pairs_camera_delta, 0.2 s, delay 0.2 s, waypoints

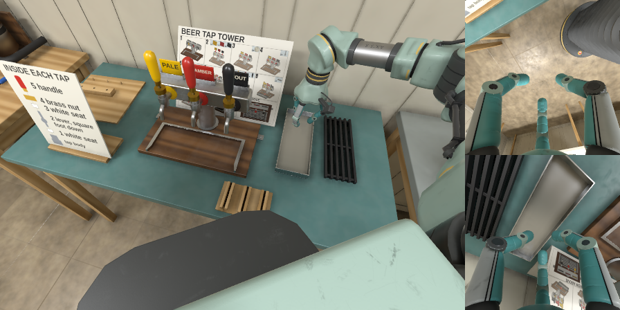R 228 -120 728, 0 59 81, -98 -17 12, 35, tips 0 -25 147, 22 13 147, -22 13 146. L -453 36 294, 0 58 81, 99 13 -9, 50, tips 0 33 147, 28 -17 146, -28 -17 147. Base. Head -19 54. Camera 650, 0 -58 -81

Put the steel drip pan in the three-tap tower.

R: position x=+3 y=+14 z=+30 rotation rx=+0.5 ry=+1.8 rz=+2.7 thumb thumb_x=+0 thumb_y=+0 thumb_z=+0 index index_x=+0 index_y=+0 index_z=+0 middle middle_x=+0 middle_y=+0 middle_z=+0 | L: position x=+0 y=+1 z=+0 grip=-1 thumb thumb_x=+0 thumb_y=+0 thumb_z=+0 index index_x=+0 index_y=+0 index_z=+0 middle middle_x=+0 middle_y=+0 middle_z=+0 | base forward=+0 left=+0 turn_left=+0.0 | head pan=+0.2 tilt=+0.0
